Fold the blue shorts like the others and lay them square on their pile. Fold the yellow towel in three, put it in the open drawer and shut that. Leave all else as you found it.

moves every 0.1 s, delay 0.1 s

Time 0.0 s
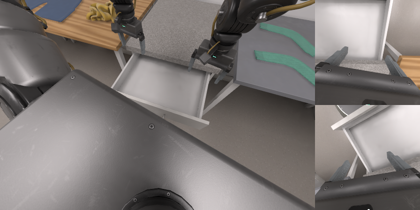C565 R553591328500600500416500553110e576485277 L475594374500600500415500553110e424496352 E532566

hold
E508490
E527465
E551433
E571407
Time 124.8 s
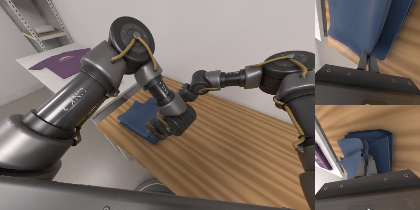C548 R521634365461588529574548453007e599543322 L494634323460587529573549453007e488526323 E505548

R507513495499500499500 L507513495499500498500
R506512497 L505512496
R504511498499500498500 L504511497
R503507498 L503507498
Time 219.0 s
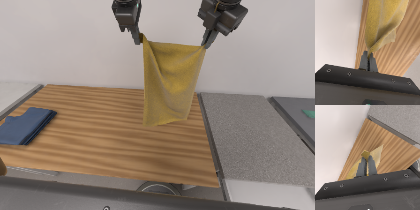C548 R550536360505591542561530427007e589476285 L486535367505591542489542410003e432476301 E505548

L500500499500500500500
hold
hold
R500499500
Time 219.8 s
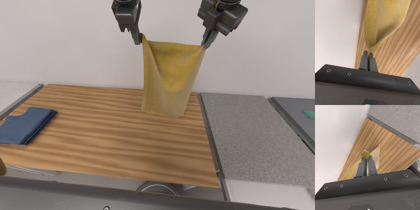C548 R550536360505591542561530427007e589476285 L487535367505591542489542410003e433476301 E505548

hold
hold
hold
hold
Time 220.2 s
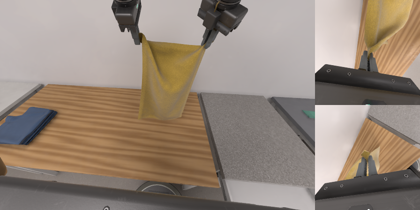C548 R550536360505591542561530427007e589476285 L486535367505591542489542410003e432476301 E505548

hold
hold
hold
hold
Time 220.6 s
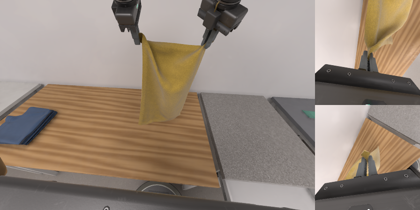C548 R550536360505591542561530427007e589476285 L486535367505591542489542410003e432476301 E505548

hold
hold
hold
hold
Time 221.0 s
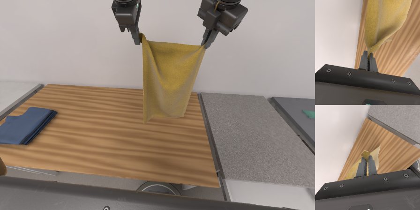C548 R550536360505591542561530427007e589476285 L486535367505591542489542410003e432476301 E505548

hold
hold
hold
hold
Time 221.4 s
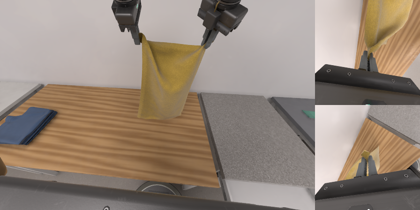C548 R550536360505591542561530427007e589476285 L486535367505591542489542410003e432476301 E505548

hold
hold
hold
hold
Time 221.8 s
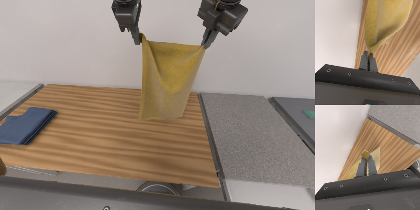C548 R550536360505591542561530427007e589476285 L486535367505591542489542410003e432476301 E505548

hold
hold
hold
hold
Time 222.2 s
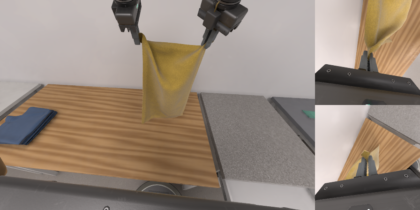C548 R550536360505591542561530427007e589476285 L486535367505591542489542410003e432476301 E505548

hold
hold
hold
hold
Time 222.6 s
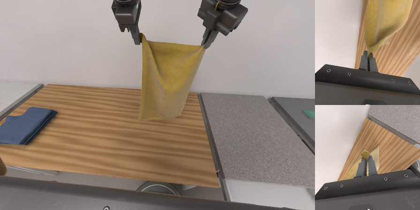C548 R550536360505591542561530427007e589476285 L486535367505591542489542410003e432476301 E505548

hold
hold
hold
hold
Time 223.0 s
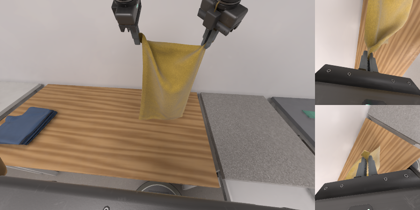C548 R550536360505591542561530427007e589476285 L486535367505591542489542410003e432476301 E505548

hold
hold
hold
hold
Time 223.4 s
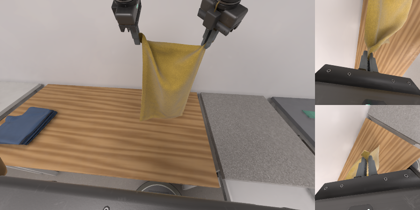C548 R550536360505591542561530427007e589476285 L486535367505591542489542410003e432476301 E505548

hold
hold
hold
hold
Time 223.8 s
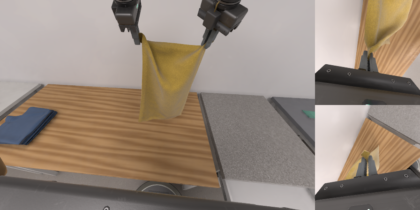C548 R550536360505591542561530427007e589476285 L486535367505591542489542410003e432476301 E505548

hold
hold
hold
hold
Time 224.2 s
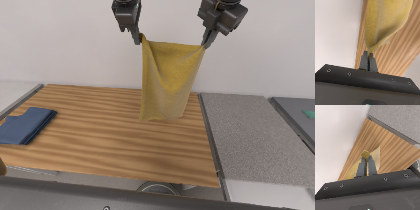C548 R550536360505591542561530427007e589476285 L486535367505591542489542410003e432476301 E505548

hold
hold
hold
hold
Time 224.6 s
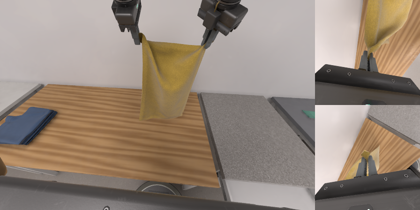C548 R550536360505591542561530427007e589476285 L486535367505591542489542410003e432476301 E505548

hold
hold
hold
hold
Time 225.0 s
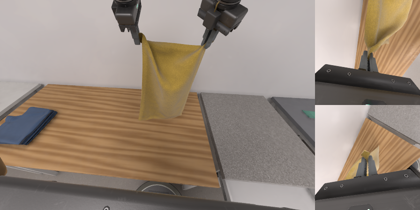C548 R550536360505591542561530427007e589476285 L486535367505591542489542410003e432476301 E505548

hold
hold
hold
hold
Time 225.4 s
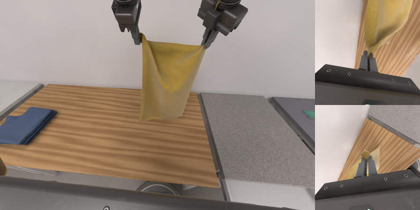C548 R550536360505591542561530427007e589476285 L486535367505591542489542410003e432476301 E505548

hold
R500500503501500500500 L500500503501500500500
R501500507502500500500 L501500507502500500500
R502501511503500500500 L501501511503500500500
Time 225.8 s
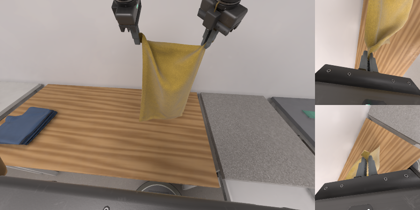C548 R550536360505590542561531427007e589476286 L486535368505590543490543410003e432476302 E505548

R502501513504500499500 L502501513504501500500
R502501515505500499500 L502501515505501499500
R501500516505500499500 L502501516506500499500
R502500517506500500500 L501501518506500499500
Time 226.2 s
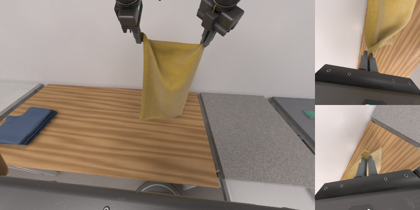C548 R551537366506588547562534429007e589477287 L487536373506588547489548413003e433477303 E505548

R502500519507500500500 L501501519507500500500
R503501521507500500500 L502501522507500499500
R504502524507500499500 L503501523508500499500
R503501525508500499495 L503501525508500499500
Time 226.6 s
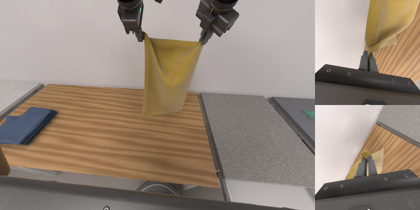C548 R551537373506584554562539432007e589479290 L488536381506584554490555417003e434479306 E505548

R503501525509500499500 L503501525508500499500
R502500524508500499500 L502501525508500499500
R503500524508500499500 L502500524508500499500
R503500522508500500500e498504506 L502501522508500500500
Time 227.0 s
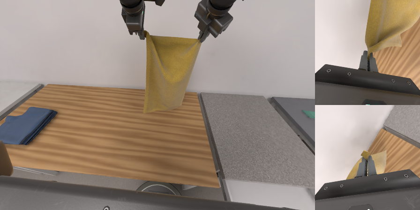C548 R553537383508578562563545436004e589482293 L489537390507578562491563423003e435482309 E505548

R503501521507500500500 L502501521508500499500
R502500518506500500500 L502501518507501499500
R502500516506500499500 L501500517506500499500
R501499515506500500500 L501500515505500500500
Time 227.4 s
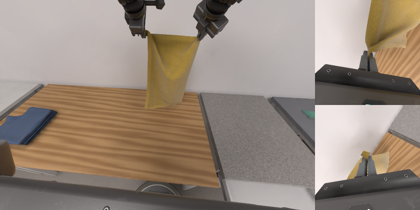C548 R554538391508572569563550440004e587484296 L490538398508572569491570429003e436485312 E505548

R501500513505500500500 L502500513504500500500
R502500511504499500500 L502500511504500499500
R502500509504499500500 L501500509504500499500
R501499506 L500499505
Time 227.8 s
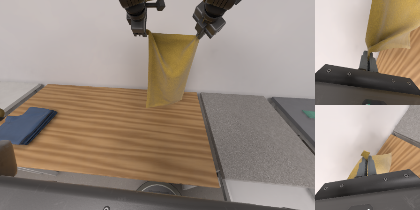C548 R554538396508568573563553443004e587486298 L491538403509568573492573432003e437487314 E505548

L500499502
hold
hold
hold
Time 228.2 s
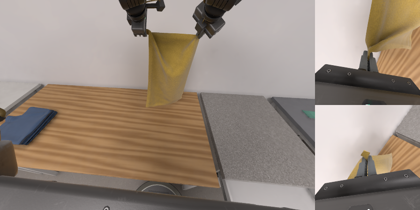C548 R555538397508567574563554444004e588486298 L491538404509567574492574433003e437487314 E505548

hold
hold
hold
hold
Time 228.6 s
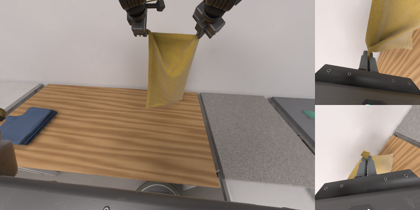C548 R555538397508567574563554444004e588486298 L491538404509567574492574433003e437487314 E505548

hold
hold
hold
hold
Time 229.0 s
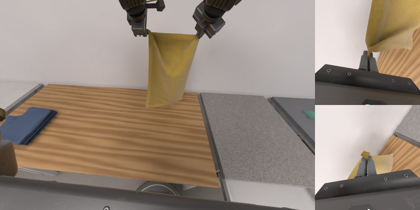C548 R555538397508567574563554444004e588486298 L491538404509567574492574433003e437487314 E505548

hold
hold
hold
hold
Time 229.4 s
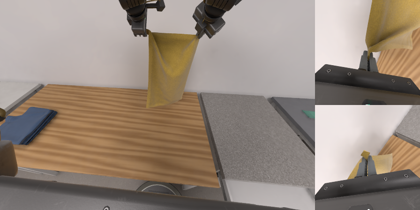C548 R555538397508567574563554444004e588486298 L491538404509567574492574433003e437487314 E505548

hold
hold
hold
hold
hold
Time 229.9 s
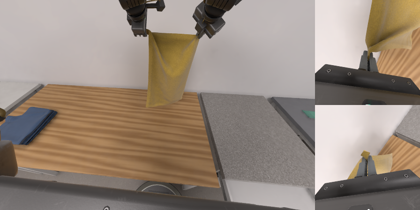C548 R555538397508567574563554444004e588486298 L491538404509567574492574433003e437487314 E505548

hold
hold
hold
hold
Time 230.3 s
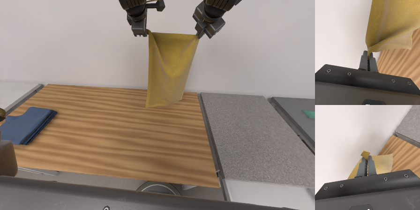C548 R555538397508567574563554444004e588486298 L491538404509567574492574433003e437487314 E505548

hold
hold
hold
hold
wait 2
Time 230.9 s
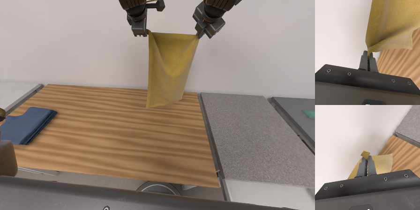C548 R555538397508567574563554444004e588486298 L491538404509567574492574433003e437487314 E505548

hold
hold
R500506499500500500500 L500506499500500500500
R500513498499500500500 L500513498499500500500
R499518497 L499518497
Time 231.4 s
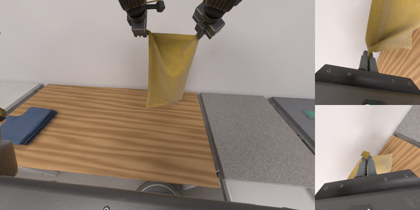C548 R555539397508567574563553444004e588486299 L491539404509567573492574433003e437487315 E505548

R499518496499500500500 L499518496499500500500
R499517494498500500500 L499517494498500500500
R499516492 L499516491
R499515489498500500500 L499515488498499500500
